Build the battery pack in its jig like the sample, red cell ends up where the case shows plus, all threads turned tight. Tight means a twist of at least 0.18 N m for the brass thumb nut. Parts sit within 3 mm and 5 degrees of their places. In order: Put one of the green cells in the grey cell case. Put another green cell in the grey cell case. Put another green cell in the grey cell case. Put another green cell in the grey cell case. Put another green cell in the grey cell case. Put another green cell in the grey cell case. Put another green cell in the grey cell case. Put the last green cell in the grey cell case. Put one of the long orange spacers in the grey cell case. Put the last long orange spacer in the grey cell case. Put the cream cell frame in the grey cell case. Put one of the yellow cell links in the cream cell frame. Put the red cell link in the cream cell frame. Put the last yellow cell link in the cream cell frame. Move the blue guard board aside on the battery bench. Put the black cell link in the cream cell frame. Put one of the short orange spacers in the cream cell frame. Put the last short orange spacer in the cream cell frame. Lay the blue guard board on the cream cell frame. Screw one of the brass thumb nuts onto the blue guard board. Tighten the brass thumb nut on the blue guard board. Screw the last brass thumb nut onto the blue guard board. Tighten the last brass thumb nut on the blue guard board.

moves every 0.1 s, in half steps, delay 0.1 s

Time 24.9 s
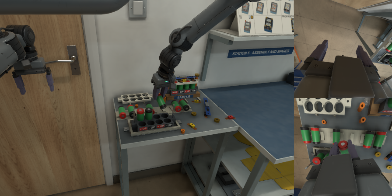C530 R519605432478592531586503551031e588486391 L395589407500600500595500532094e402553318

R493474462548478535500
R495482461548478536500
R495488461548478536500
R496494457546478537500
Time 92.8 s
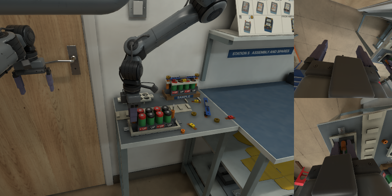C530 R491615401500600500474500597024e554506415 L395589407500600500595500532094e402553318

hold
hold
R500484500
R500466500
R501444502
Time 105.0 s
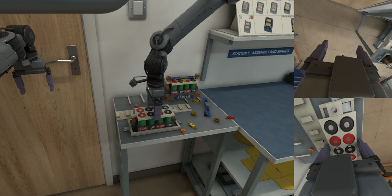C530 R514611407499600500525500403089e570491411 L395589407500600500595500532094e402553318

R502468499
R509450501500506500500
R517440501500514500460
R536446500500528500460
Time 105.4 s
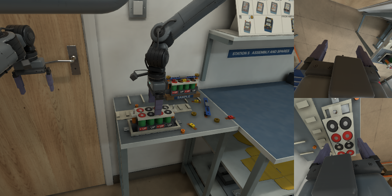C530 R515601407499600500520500402089e576485407 L395589407500600500595500532094e402553318

R555462500500542500460
R575486502500556500500
R585506503499564498460
R587524502499566498460
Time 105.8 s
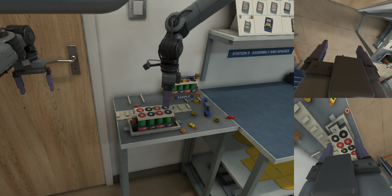C530 R531597407500600500480500402055e588480394 L395589407500600500595500532094e402553318

R581538502500564500473
R578550501500560500500
R574560500500556500500
R568566502500550500500
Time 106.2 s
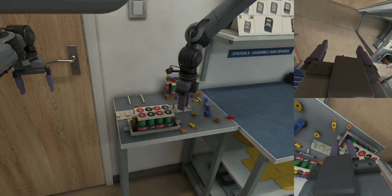C530 R549608408500600500437500422028e592479388 L395589407500600500595500532094e402553318

R558566503502544499500
R538554500502530499500
R516540499500514500500
R504520501
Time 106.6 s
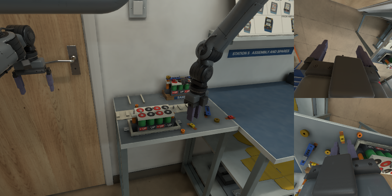C530 R558620408500600500421500439028e590484390 L395589407500600500595500532094e402553318

hold
hold
R500500500
R500502500
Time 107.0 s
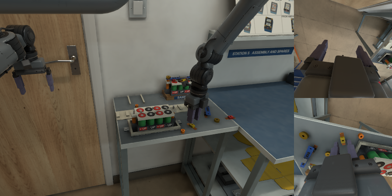C530 R558621408500600500421500439028e590484390 L395589407500600500595500532094e402553318

R500510500
R500518500500502500500
R500526500
R500530500
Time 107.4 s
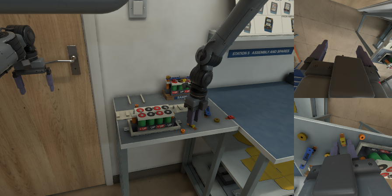C530 R558624408500600500420500440028e588487392 L395589407500600500595500532094e402553318

R499526498
R500518500
R502510499
hold
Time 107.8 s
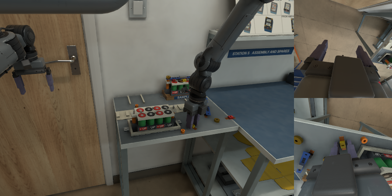C530 R558629408500600500420500440028e586490394 L395589407500600500595500532094e402553318

hold
R500498500500500500472
hold
hold
hold
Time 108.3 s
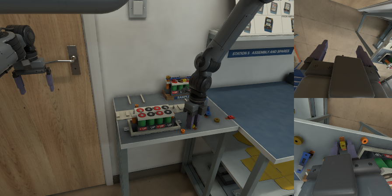C530 R558628408500600500420500440028e586490394 L395589407500600500595500532094e402553318

hold
hold
hold
hold
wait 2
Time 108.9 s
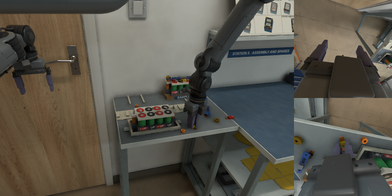C530 R558628408500600500420500440015e586490394 L395589407500600500595500532094e402553318

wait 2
R500488500
R498470501
R496448499500498500500
R491432499500492500500
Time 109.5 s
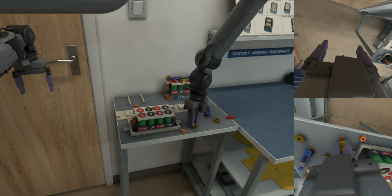C530 R557622408500600500420500439015e589485391 L395589407500600500595500532094e402553318

R476426498500480500500
R460426495500468500500
R445432493500458500500
R434438491500448500500
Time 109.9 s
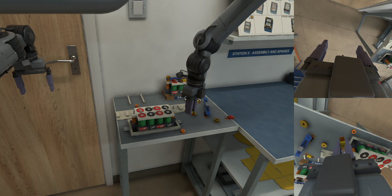C530 R549606407500600501436500423015e594478385 L395589407500600500595500532094e402553318

R425448490498440501500
R421460491498438501500
R416476490500434500500e467514553
R414488489500432500500
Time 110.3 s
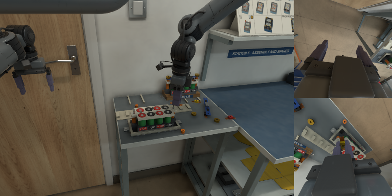C530 R532597404499600500480500402015e590480392 L395589407500600500595500532094e402553318

R415502491500434500500
R423516490500440500500
R449524492500460500500
R477526495500482500500
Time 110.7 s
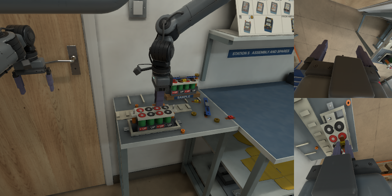C530 R516599402500600500522500403015e578486405 L395589407500600500595500532094e402553318

R495516497500494500500
hold
hold
R500508500
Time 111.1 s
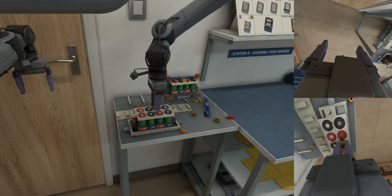C530 R515601402500600500525500403015e577488406 L395589407500600500595500532094e402553318

R500518500
R500522500
R500522500
R498522501
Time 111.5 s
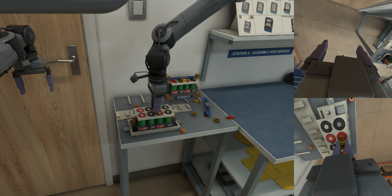C530 R515606402500600500525500403015e575490407 L395589407500600500595500532094e402553318

R500520500
hold
R500502500
hold
hold
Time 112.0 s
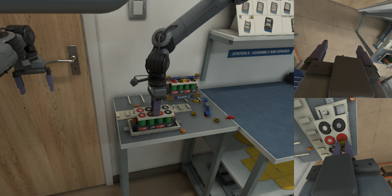C530 R515608402500600500525500403015e574491407 L395589407500600500595500532094e402553318

R500502500500498500510
R500502500500498500508
R500502500500500500500
hold
hold
